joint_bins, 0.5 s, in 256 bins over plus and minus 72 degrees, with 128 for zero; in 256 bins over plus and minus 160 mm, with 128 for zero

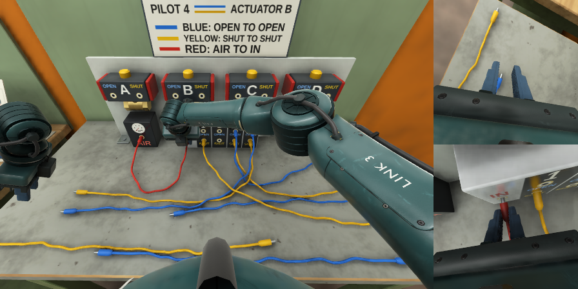R joints 91 -14 -113 50 -104 61 -107, 604 110 63, 50 0 -87, 0 -100 0, 13. L joints 119 75 -128 117 -106 102 -38, 355 456 123, -12 49 -86, 98 22 -1, 23. Torso joints 356. Base. Head 0 42. Camera 112 0 490, 74 0 -67, 0 -100 0

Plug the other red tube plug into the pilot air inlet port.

125 124 129 114 131 127 117 0 128 128 128 128 128 128 128 54 128 128 128 128 128 128
